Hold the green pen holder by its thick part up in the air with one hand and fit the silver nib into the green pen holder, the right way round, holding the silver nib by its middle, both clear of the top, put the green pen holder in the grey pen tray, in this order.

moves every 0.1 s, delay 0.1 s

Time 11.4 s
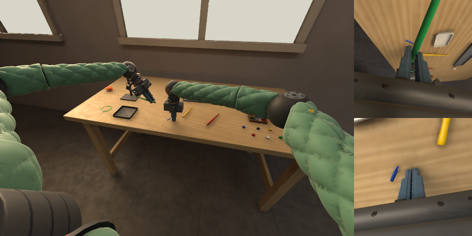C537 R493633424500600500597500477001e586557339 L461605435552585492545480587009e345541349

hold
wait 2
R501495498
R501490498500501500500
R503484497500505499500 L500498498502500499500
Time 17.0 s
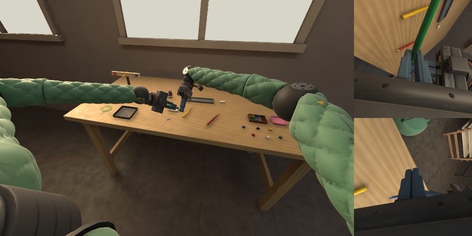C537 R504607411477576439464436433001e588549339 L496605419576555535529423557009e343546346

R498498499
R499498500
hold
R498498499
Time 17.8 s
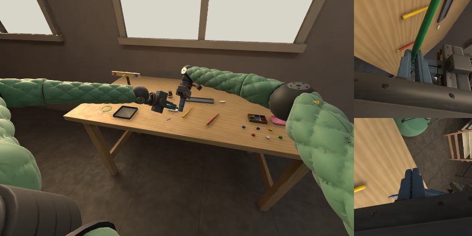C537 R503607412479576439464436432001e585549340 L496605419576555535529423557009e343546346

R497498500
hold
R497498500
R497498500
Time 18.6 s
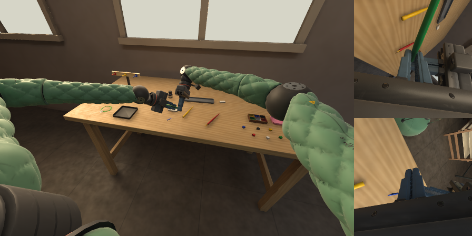C537 R501607413479576439464436432001e583550340 L495605419576555536529423557009e343546346

R497498500
R497498500
hold
hold
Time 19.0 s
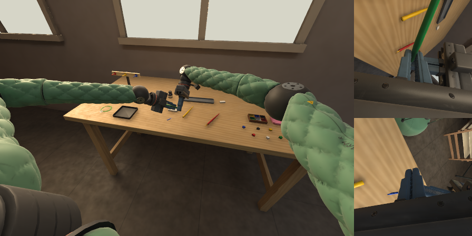C537 R501607413479576439464436432001e582550340 L495605419575555536529423557009e343546346

R499499498
R500499497
R501498497
R501498498
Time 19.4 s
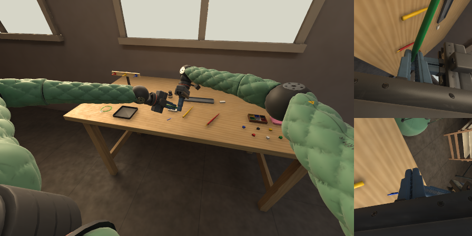C537 R501607413479576439464436432001e582550340 L495605419576555535529423557009e343546346

hold
hold
R500498498500500500523
hold
hold
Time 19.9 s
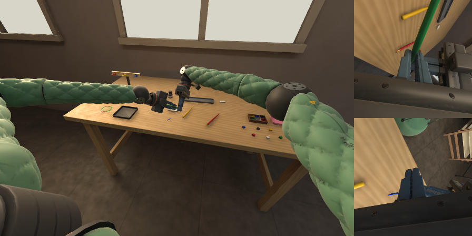C537 R501607412479576439464436432009e583550340 L496605419576555535529423557009e343546346

R500499499
hold
hold
R501498498
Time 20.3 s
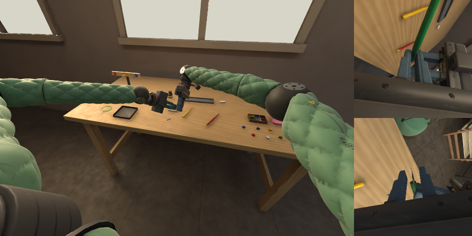C537 R501607413479576439464436432024e583550340 L496605419576555535529423557009e343546346

R504498497
R507498495
R513496492501500500500e506499498
R520492489503500499500e515491496
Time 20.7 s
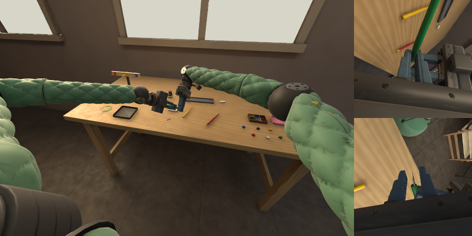C537 R503607411479576439464436432024e585550340 L496605419576555535529423557009e343546346

R528482486507500497500e526482492 Le505497506
R532472485511500494500 L502499499
R535458485515500492500 L506498503498499501500
R537452485518500490500 L510501509496498502500
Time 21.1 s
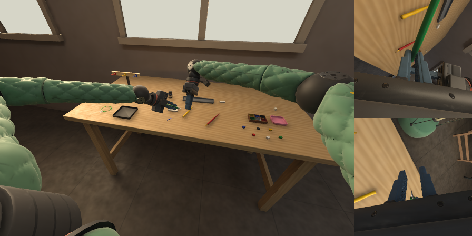C537 R514599406484584449460447425024e599540335 L496605419576555535529423557009e343545346

R536450486519500490500e531450477 L519503521493497504500
R531456488517500491500e523455478 L527505531489496505500
R524465491512500493500 L535506540486495506500
R516477494508500496500 L538507545484494507500e563482548
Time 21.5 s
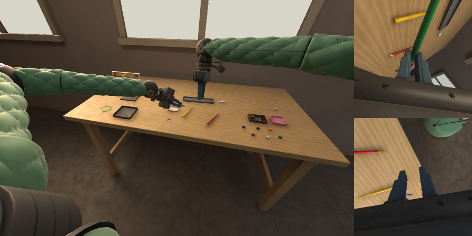C537 R528580402496596473455474415024e615518324 L505607430571564530530434568009e353540357

R508489496504500498500 L540507547484494507500e567488546
R503494498 L541506547483494507500e570494543
L540506545483493506500e571503539
L540505545484493505500e573510536
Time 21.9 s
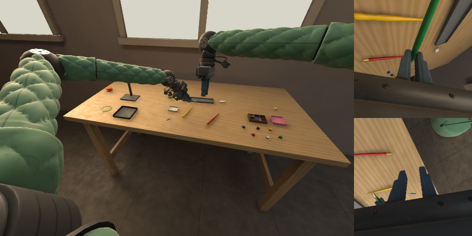C537 R531576401499597477454479414024e618512320 L521611450562576518529456585009e379534375

L541504546484493505500e577516533
L541505546483493505500e582519529
R500498498 L540506545483494504500e586525525
R501498498 L537507542485494503500e587528520
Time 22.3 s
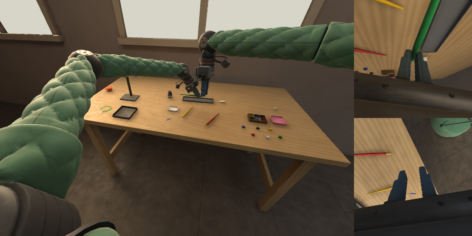C537 R530576400499597477454479414024e618512320 L538614470555583503523481596009e408537388

L530511533488495503500
L522515524491496502500
L512518514495497501500
L505518506498498501500
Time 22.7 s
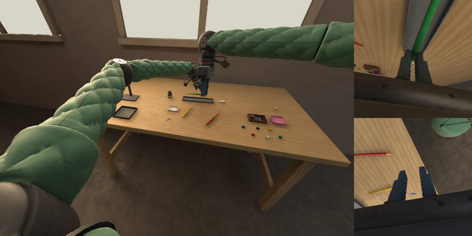C537 R530576400499597477454479414024e617512319 L550620483553585491518499598009e436546393

R499498498 L500513501
L500508499500500500500
hold
L500500498
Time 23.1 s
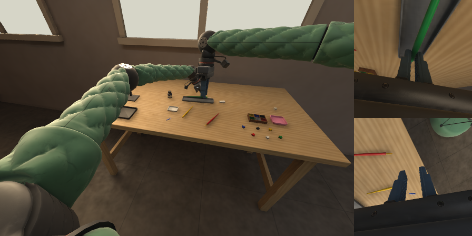C537 R530576400499597477454479414024e617512319 L551625484553585491517500599009e441551393

R501499499
hold
L500498499
R501498498
L500500498
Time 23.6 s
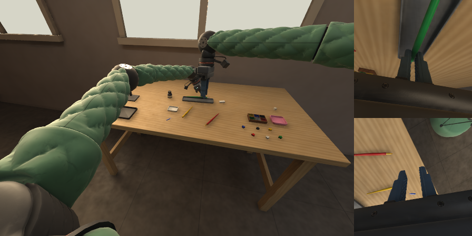C537 R530576400499597477454479414024e617512320 L551625485553585491517500599009e441551393

L499504498
R500498499 L499508498
Re495509506 L499511499e517514500
L499508499501500500500
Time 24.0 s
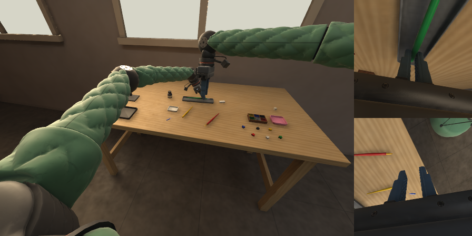C537 R530576400499597477454479414024e617512320 L550628484553585491517500599009e441553393

L500503498
L500500498
hold
hold
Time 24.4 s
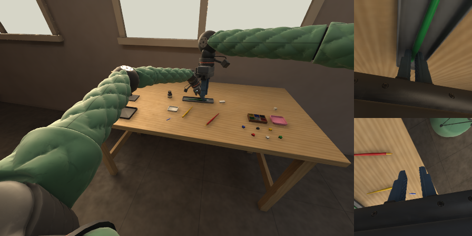C537 R530576400499597477454479414024e617512320 L550631484552585491517500599009e441553393

hold
L500498499500500500513
hold
hold
hold
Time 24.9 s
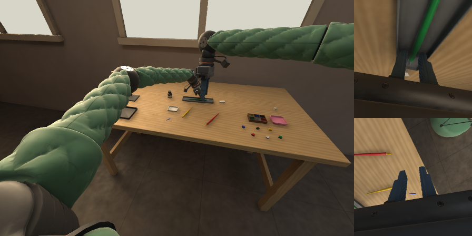C537 R530576400499597477454479414024e617512320 L550631485552585491517500599022e441553393

hold
L501497498
L500494498
L500490498
L498482499500500500518
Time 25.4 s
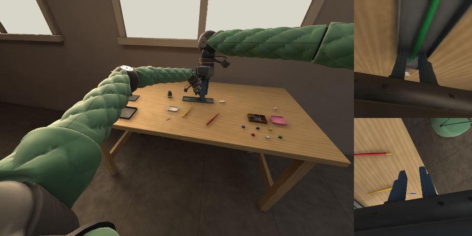C537 R530576400499597477454479414024e617512320 L550630484553585491517500599022e441553393

L496472499
L492463499
L490457500e504487499
L489458501e505487499
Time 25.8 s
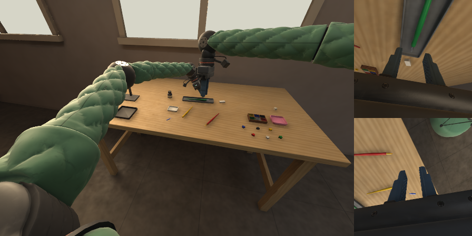C537 R530576400499597477454479414024e617512319 L548618485553585491517500599040e438548393

L490466500e507492500
L494478499e509500500
L498488499
hold
